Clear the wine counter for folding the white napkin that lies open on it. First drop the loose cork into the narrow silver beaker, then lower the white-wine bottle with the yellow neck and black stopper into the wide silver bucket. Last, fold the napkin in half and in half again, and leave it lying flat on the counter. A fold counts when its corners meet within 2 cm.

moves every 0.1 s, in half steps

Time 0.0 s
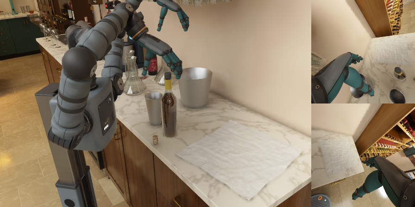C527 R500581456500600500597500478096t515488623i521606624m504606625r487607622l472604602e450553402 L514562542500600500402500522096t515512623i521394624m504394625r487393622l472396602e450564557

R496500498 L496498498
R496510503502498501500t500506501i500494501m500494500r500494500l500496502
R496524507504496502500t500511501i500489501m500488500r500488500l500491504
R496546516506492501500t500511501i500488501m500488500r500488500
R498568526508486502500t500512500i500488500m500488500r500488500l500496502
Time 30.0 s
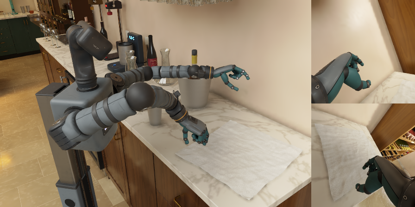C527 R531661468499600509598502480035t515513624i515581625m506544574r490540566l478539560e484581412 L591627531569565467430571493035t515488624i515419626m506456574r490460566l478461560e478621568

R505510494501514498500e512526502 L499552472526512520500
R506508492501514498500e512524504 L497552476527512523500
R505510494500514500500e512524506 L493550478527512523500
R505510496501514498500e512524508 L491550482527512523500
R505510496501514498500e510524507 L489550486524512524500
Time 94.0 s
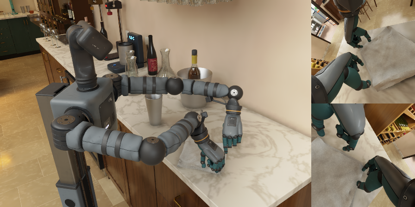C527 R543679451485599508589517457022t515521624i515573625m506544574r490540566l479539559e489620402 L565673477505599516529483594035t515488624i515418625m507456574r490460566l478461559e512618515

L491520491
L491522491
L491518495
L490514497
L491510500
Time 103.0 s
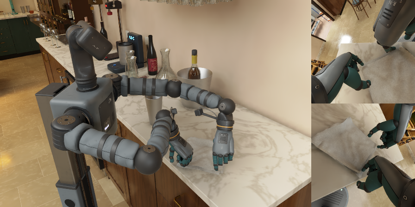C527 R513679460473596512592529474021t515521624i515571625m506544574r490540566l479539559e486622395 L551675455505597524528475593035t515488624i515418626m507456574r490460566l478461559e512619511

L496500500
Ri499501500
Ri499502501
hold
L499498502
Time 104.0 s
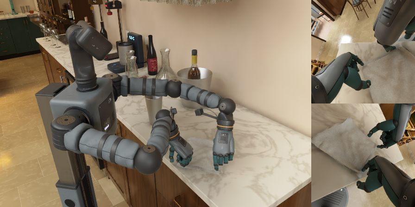C527 R513679460474596512592529474021t515521624i515572625m506544574r490540566l479539559e486622395 L551675455505597524528476593035t515488624i515418626m507456574r490460566l478461559e512619511

L497504501
L496510500
L496516500
Ri500503500 L496516498e501500489
L498512499e501498489
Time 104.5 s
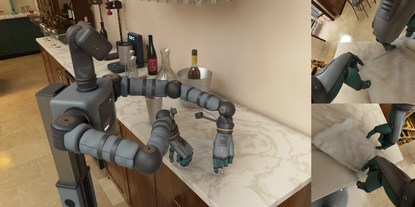C527 R513679460474596512592529474021t515521624i515572625m506544574r490540566l479539559e486622395 L551678455505597524528475593035t515488624i515418626m507456574r490460566l478461559e512620511

Le500500491
hold
hold
hold
Ri499503501
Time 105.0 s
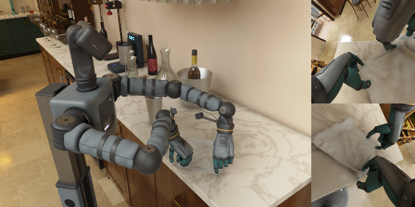C527 R512679460473596512592529474022t515521624i515572625m506544574r490540566l479539559e486622395 L551678455505597524528476593035t515488624i515418626m507456574r490460566l478461559e512620511

L496500500i500501500
L496502500
hold
L498502499
L501502498
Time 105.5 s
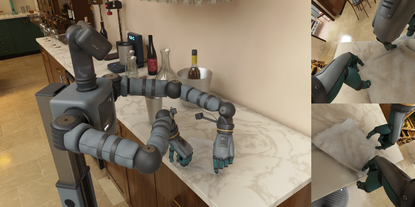C527 R512679460474596512592529474022t515521624i515572625m506544574r490540566l479539559e486622395 L551679454505597524528476593034t515488624i515420626m507456574r490460566l478461559e512620510

L503502499
Li499499500
L501502498
L503502499i499498500
L503502499
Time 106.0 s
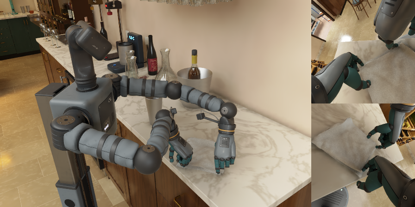C527 R512679460474596512592529474022t515521624i515572625m506544574r490540566l479539559e486622395 L552679454505597524528476593034t515488624i515420625m507456574r490460566l478461559e512620508

Li500497500
hold
Ri500503500
hold
hold
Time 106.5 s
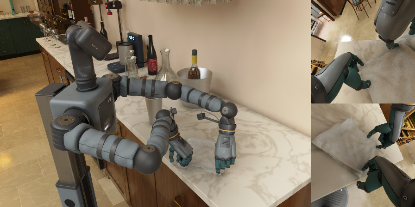C527 R512679460474596512592529474022t515521624i515572625m506544574r490540566l479539559e486622395 L553679454505597523528476593034t515488624i515420625m507456574r490460566l478461559e512620508

R499490497 Li499497500
R501478498
R507480508i500500501 Li499496500
R508490515i500498500
R499498515
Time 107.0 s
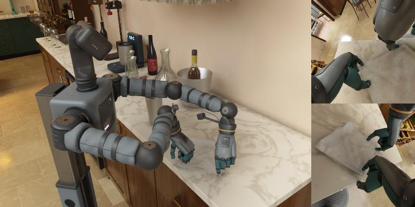C527 R514676462473596512592529474022t515521624i515574626m506544574r490540566l479539559e487620397 L553679454505597523528476593035t515488624i515419625m507456574r490460566l478461559e512620508

R488504510
R481506506i500499500
R480504503
R483504502
R483504502 Li500496500
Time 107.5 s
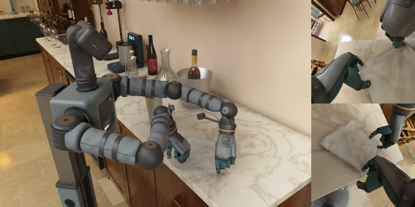C527 R510677464473596512592529474022t515521624i515573626m506544574r490540566l479539559e488621398 L553679454505597523528476593035t515488624i515419625m507456574r490460566l478461559e512620508

R485504503
R487504503
hold
Li500497500
hold
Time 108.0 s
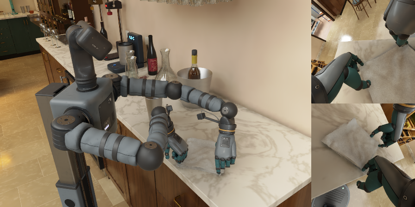C527 R508678464473596512592529474022t515521624i515573626m506544574r490540566l479539559e488621398 L553679454505597523528476593035t515488624i515418625m507456574r490460566l478461559e512620508

hold
hold
hold
hold
R498500499
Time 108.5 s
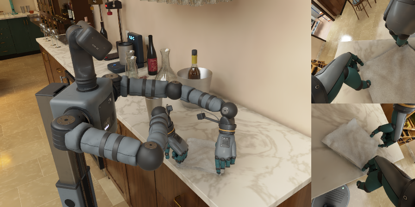C527 R508678464473596512592529474022t515521624i515573626m506544574r490540566l479539559e488621398 L553679454505597523528476593035t515488624i515418625m507456574r490460566l478461559e512620508

Li501497500
hold
hold
R498490499 L496492500i500498500
R498480499 L496482500
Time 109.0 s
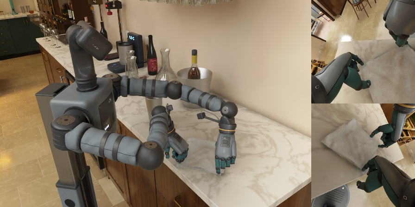C527 R509676464473596512592529474022t515521624i515572626m506544574r490540566l479539559e488621398 L553678454505597524528476593036t515488624i516417625m507456574r490460566l478461559e512620508

R498468499 L496468500i499500500
R496462500 L496460500i500502500
R496460500 L496458500i500502500
R497464501 L496462500
R497476501 L497476501
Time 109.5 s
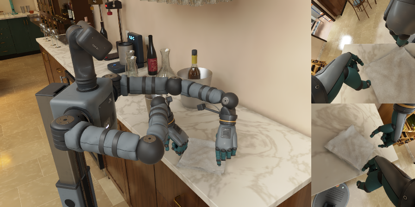C527 R508667464473596512592529474022t515521624i515572626m506544574r490540566l479539559e488616398 L553669454506597524528476593035t515488624i515418625m507456574r490460566l478461559e512615509

R498492499
hold
hold
R500512500 L492514498
R504526500 L490528497
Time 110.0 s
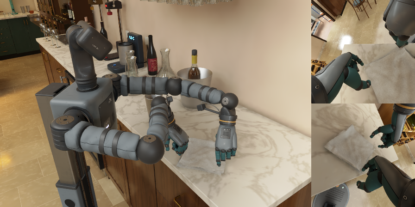C527 R509668465473596512592529474022t515521624i515572626m506544574r490540566l479539559e488616399 L552670454505597524528476593035t515488624i515418625m507456574r490460566l478461559e512616509

R506530501 L490532497
R504530500 L490530497
R502524501 L492526498
R498520499 L495520502
R498518499 L496516503
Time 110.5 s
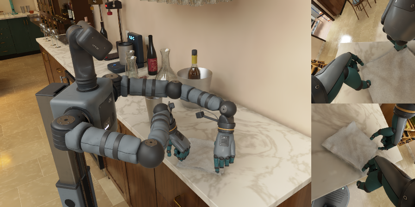C527 R510675465473596512592529474022t515521624i515572626m506544574r490540566l479539559e488619399 L551677454505597524528475593035t515488624i515418625m507456574r490460566l478461559e512620509

R498514499 L496516503
R496508500
R493502501
R490500502
R490500502
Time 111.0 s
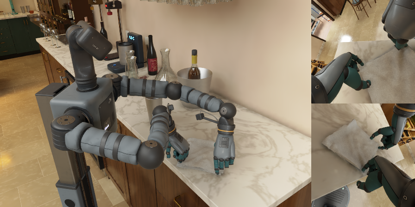C527 R509677465473596512592529474022t515521624i515573626m506544574r490540566l479539559e488621399 L551679454505597524528476593035t515488624i515419625m507456574r490460566l478461559e512621509

R493500501
R493498501
R490498502
Li499500501
R495500502
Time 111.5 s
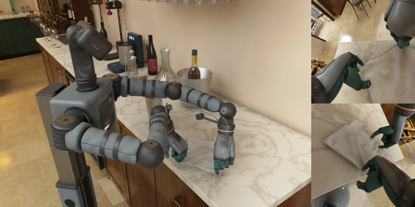C527 R508677465473596512592529474022t515521624i515573626m506544574r490540566l479539559e488621399 L551679454505597524528476593035t515488624i515419626m507456574r490460566l478461559e512621509

hold
L497502501i500499500
hold
hold
R498488499t500497500i500503500
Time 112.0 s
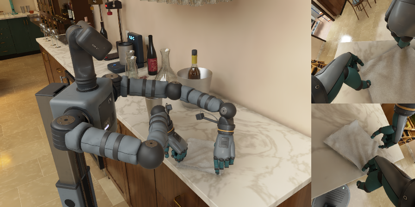C527 R508677466473596512592529474022t515521624i515573626m506544574r490540566l479539559e488621400 L551679454505597524528476593034t515488624i515419626m507456574r490460566l478461559e512621509

R496476498t500492500i500508500 Li500498500
R493466492t500492500i500508500
R490458484t500494500 L497500501
R482446470500506500500 L496490500
R473438457500512500500 L495478502
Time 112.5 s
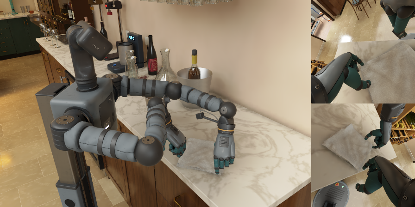C527 R506667462473596513592529472035t515513624i515581626m506544574r490540566l479539559e487615396 L551678454505597524528476593035t515488624i515418626m507456574r490460566l478461559e512621509

R468438448500516500500e480456456 L495466509e503494499
R466442444500520500500e475438453 L494456520501498498500i500501500e505476516
R468448445499520502500e469436455 L491448540500490500500e504464545
R469454450499518502500e468454461 L490436558500480500500
R477462466499514502500e474464471 L491436570500470500500
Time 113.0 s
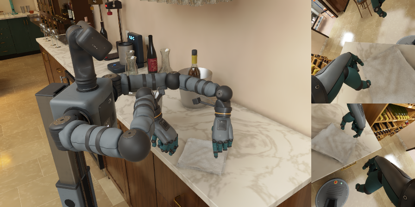C527 R497650446477596518585529456035t515512624i515581626m506544574r490540566l479539559e480601384 L550663464503597525517475595035t515488624i515418626m507456574r490460566l478461559e512614520

R484476478499510502500e480468483 L491444574500466500500
R492490489e488482492 L490448571500466500500
Re496494495 L491452565502468501500
R498500499 L493464548502476501500
L495476531500484500500
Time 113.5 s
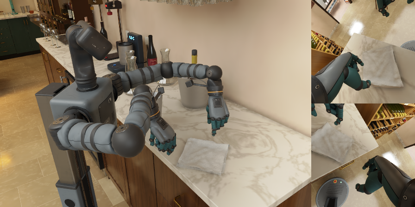C527 R496648445476595518583529453035t515512624i515581626m506544574r490540566l479539559e477596381 L548652480497597525491475596035t515488624i515419626m507456574r490460566l478461559e506607539

L495488513500492500500
L496496503
hold
hold
hold
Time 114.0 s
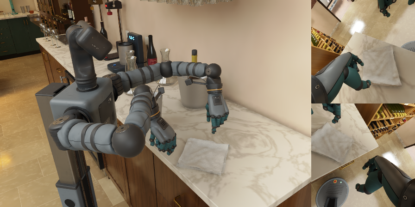C527 R496648444476595518583529453035t515512624i515581626m506544574r490540566l479539559e477596381 L548650482496597524488475596035t515488624i515419626m507456574r490460566l478461559e505607540

hold
hold
L497500496
hold
hold
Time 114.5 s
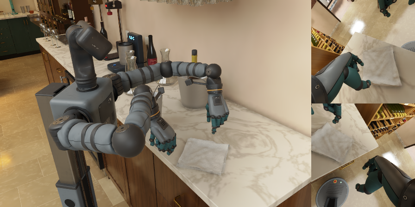C527 R496648445476595518583529453035t515512624i515581626m506544574r490540566l479539559e477596381 L548650482496597524488475596035t515488624i515419626m507456574r490460566l478461559e505607540

hold
hold
hold
hold
hold
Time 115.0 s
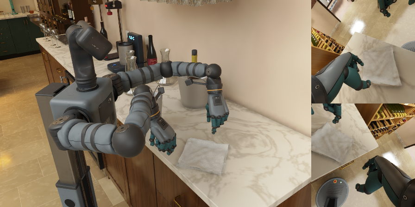C527 R496648445476595518583529453035t515512624i515581626m506544574r490540566l479539559e477596381 L548650482496597524488475596035t515488624i515419626m507456574r490460566l478461559e505607540

hold
hold
hold
hold
hold
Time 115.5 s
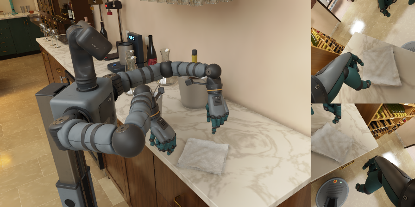C527 R496648445476595518583529453035t515512624i515581626m506544574r490540566l479539559e477596381 L548650482496597524488475596035t515488624i515419626m507456574r490460566l478461559e505607540

hold
hold
hold
hold
hold
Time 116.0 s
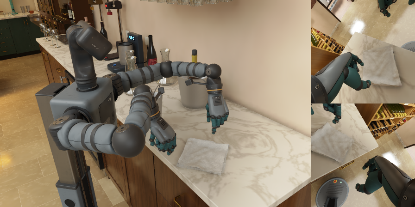C527 R496648445476595518583529453035t515512624i515581626m506544574r490540566l479539559e477596381 L548650482496597524488475596035t515488624i515419626m507456574r490460566l478461559e505607540

done
